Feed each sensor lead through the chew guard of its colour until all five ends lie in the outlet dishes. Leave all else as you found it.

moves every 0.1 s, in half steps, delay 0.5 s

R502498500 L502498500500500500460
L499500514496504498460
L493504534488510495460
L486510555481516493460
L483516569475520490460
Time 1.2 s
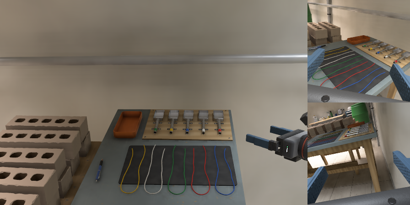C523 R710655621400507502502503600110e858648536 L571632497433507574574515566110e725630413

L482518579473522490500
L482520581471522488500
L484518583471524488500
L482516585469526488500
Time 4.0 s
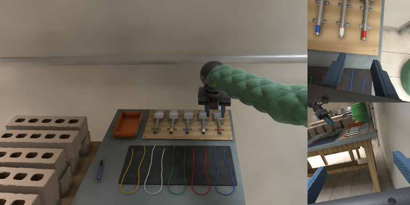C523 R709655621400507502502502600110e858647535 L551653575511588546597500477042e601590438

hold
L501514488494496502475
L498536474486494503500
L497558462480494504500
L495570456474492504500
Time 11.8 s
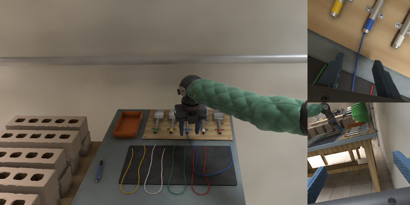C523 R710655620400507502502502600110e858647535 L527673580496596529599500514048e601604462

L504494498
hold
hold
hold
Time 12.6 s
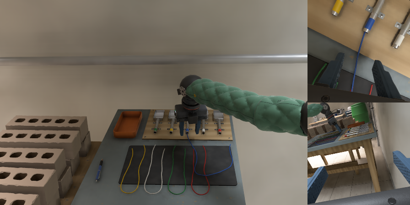C523 R709655621400507502502503600110e858647535 L527673580496596529599500514048e601604462

L512524453484494499500e497492492
L508522471490496499500
L505518488
L504510498
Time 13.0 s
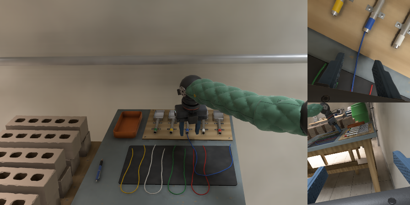C523 R709655621400507502502503600110e858647535 L528675578496597526599500515048e601604460

hold
hold
L502496500500500500484
hold
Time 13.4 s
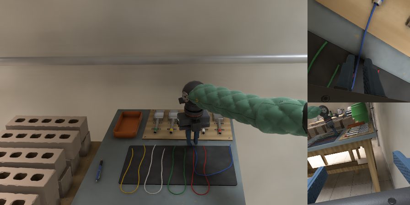C523 R709655621400507502502502600110e858647535 L529680570496598517598500519016e601603458

hold
hold
hold
hold
L502492504500502500500
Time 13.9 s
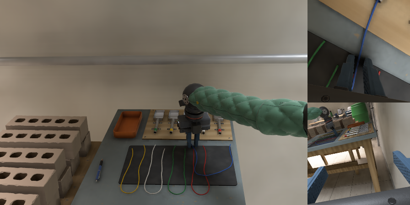C523 R709655621400507502502503600110e858647535 L529681570496598517598500519016e601603458

L499484514500504500500
L494482532500510500500
L488486551500520500500
L487492563500524500500
L491496564500524500500
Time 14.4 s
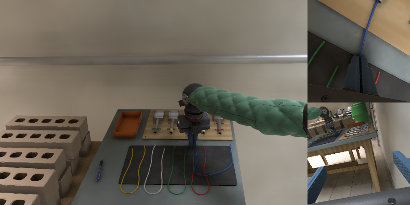C523 R709655621400507502502503600110e858647535 L529681570496598517598500519001e601603458

L496498556500522500500
L501498540500516502500
L502496526500512502521
hold
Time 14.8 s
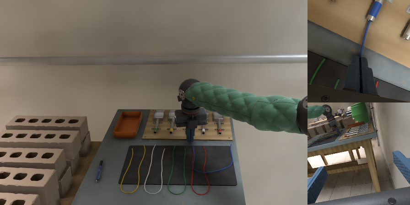C523 R709655621400507502502503600110e858647535 L527679580499598517600500507001e599604469

L502494502
L504496500
L502490496504498500526
L503478486508498501500
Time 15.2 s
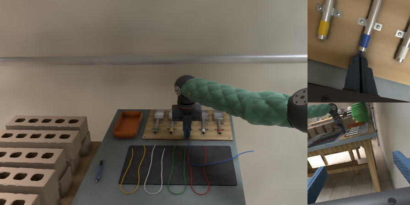C523 R709655621400507502502503600110e858647535 L526680589501599517600500495001e598606477

L501470466510496499500
L502472442512494499500e501482432
L501476434514494499500
L502482446512496501500
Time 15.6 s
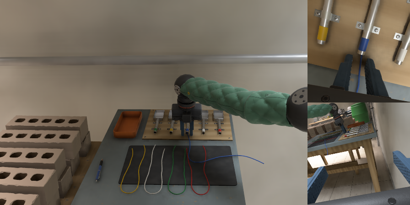C523 R709655621400507502502503600110e858647535 L526679590501598518600500493043e598606478

L503488466
L501494486
hold
L502496502
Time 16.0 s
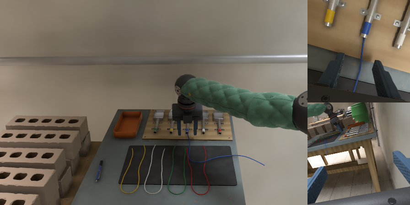C523 R709655621400507502502503600110e858647535 L526675581501597525600500497048e598603468

L504496500502500500500
hold
L502494496
L505500492496502500468
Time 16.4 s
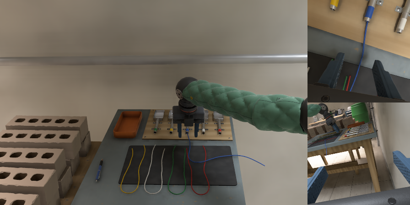C523 R709655621400507502502503600110e858648535 L526673575500596529600501498048e599601459

L507512483488508499500
L510522475484510501500
L510528475484510501500
L509526481488508501500
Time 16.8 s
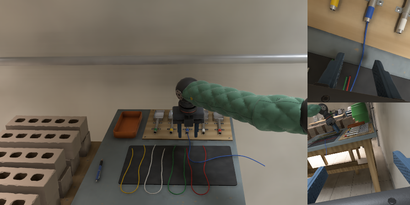C523 R709655621400507502502502600110e858647535 L526673575500596530600500498048e600601459

L507518490
L504508496
L502502498
hold
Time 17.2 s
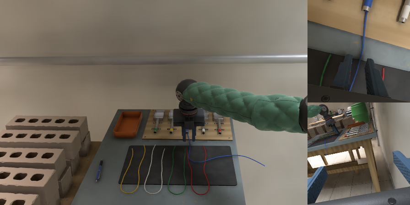C523 R709655621400507502502503600110e858648536 L527678571502598520600500492016e599600459

L502496500498500500484
hold
hold
L504496498
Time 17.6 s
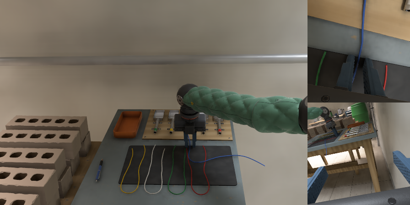C523 R709655621400507502502503600110e858648535 L527681570502598518599500490016e599601460

L504494500
L503488510
L502482524
L501484542
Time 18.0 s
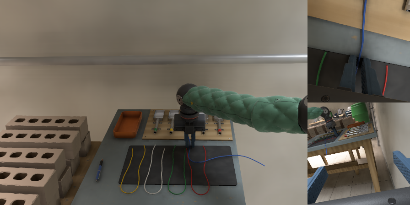C523 R709655621400507502502503600110e858648535 L527681570502599517599500490001e599601461

L500492558
L497496564500502500500
L497496560
L497498546
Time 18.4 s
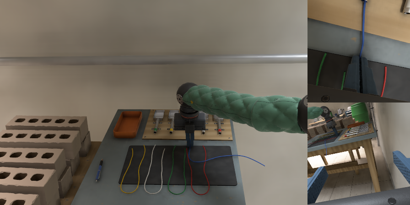C523 R709655621400507502502502600110e858648535 L527680572502599517599500490001e599601462

L499498534502500502521
L501496518
hold
hold
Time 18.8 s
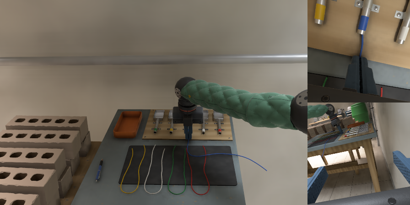C523 R709655621400507502502503600110e858648536 L526679585502599517599499489001e598605474

hold
hold
hold
hold
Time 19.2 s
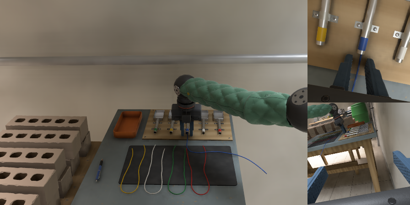C523 R709655621400507502502503600110e858647535 L526680590502598518599500489022e598606478

hold
L500496498
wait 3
L503480488502500500504e495490492
L502466474506498498520e496484468
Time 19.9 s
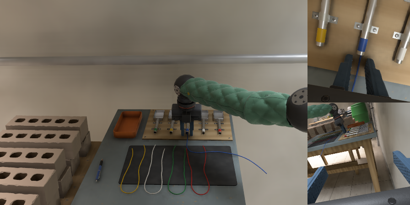C523 R709655621400507502502503600110e858647535 L526680590502598518599500489022e598606479

L509450459514496499500e501482436
L522444448522492500500e507478408
L533454436524492500500e508464390
L539474429522494498500e514464393
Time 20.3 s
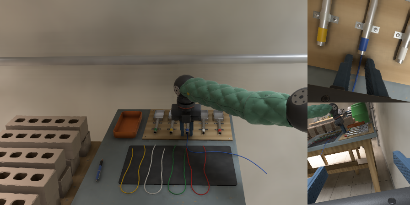C523 R709655621400507502502503600110e858647535 L526679589502598518599500489022e598605477

L544494427518494497500e524472399
L541506429518494497500
L541514433518494497500
L532522448514496499500
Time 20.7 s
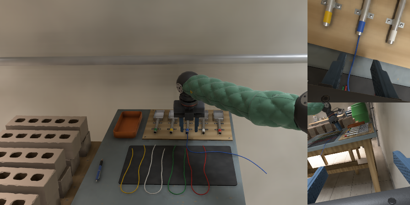C523 R709655621400507502502502600110e858647535 L528670581501596529600501493042e598601464

L523526464510496501500
L511516483
hold
L502496500
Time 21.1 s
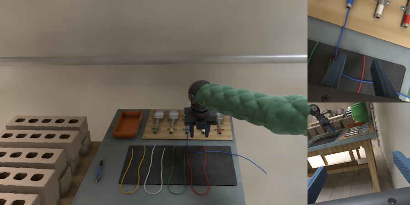C523 R709655621400507502502503600110e858647536 L537670564501590544600500498042e604593437

hold
hold
L502496498
L504500500494500500471
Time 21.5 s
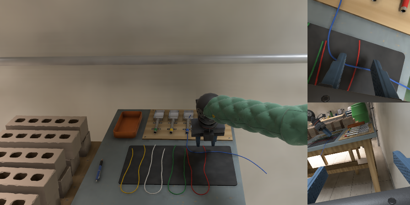C523 R709655621400507502502503600110e858647536 L540674559499588548600501500042e608594432

L504506502482500499500
L502510506472500500500
L502512506468500500500
L502512504466500499500
L502512502470498500500
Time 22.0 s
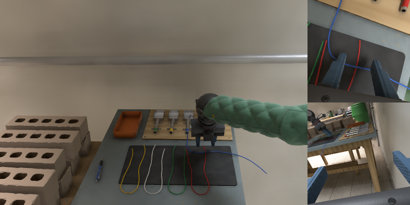C523 R709655621400507502502503600110e858647536 L540674559500588547600500500042e608594432

L502512500478498500500
L504512498490500501500
L504508498
L504504498
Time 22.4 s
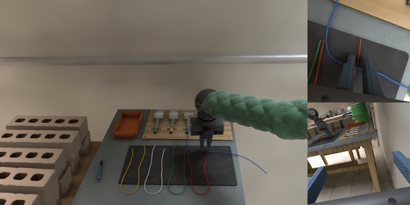C523 R709655621400507502502503600110e858647536 L540678560500596529600500500013e602594441

hold
hold
L502498500500500500497
hold
